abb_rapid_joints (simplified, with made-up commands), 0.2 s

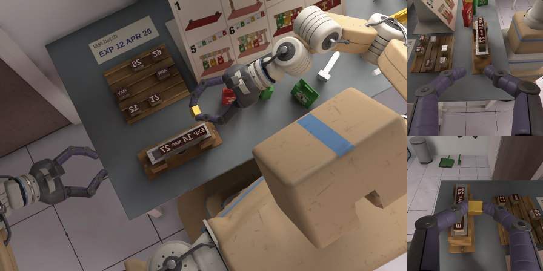R joints 51 13 -49 118 -67 -21 165, 313 98 173, 6 88 -48, 100 -7 0, 14, tips 0 -15 145, 0 15 146. L joints 74 85 -66 101 -74 51 115, 305 343 181, -1 -82 -57, -100 1 0, 24, tips 0 21 146, 0 -20 146. Torso joints 420. Base. Camera 64 221 1377, 16 -9 -98, -47 -89 0
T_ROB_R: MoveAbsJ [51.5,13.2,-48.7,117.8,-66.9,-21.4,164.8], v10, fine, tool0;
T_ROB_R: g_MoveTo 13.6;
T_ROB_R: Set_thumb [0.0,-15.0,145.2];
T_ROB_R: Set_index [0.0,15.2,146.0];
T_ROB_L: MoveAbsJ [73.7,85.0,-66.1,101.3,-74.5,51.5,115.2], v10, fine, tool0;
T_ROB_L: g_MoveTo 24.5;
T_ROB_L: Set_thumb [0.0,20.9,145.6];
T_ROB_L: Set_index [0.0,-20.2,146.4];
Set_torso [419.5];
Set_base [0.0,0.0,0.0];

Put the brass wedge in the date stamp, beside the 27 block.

T_ROB_R: MoveAbsJ [54.2,2.8,-54.2,108.1,-65.9,-26.8,163.1], v300, fine, tool0;
T_ROB_R: g_MoveTo 0.4;
T_ROB_R: Set_thumb [0.0,5.0,136.1];
T_ROB_R: Set_index [0.0,-14.0,130.4];
T_ROB_L: MoveAbsJ [73.5,85.0,-66.2,101.3,-74.1,51.5,115.3], v10, fine, tool0;
T_ROB_L: g_MoveTo 24.3;
T_ROB_L: Set_index [0.0,-19.9,146.3];
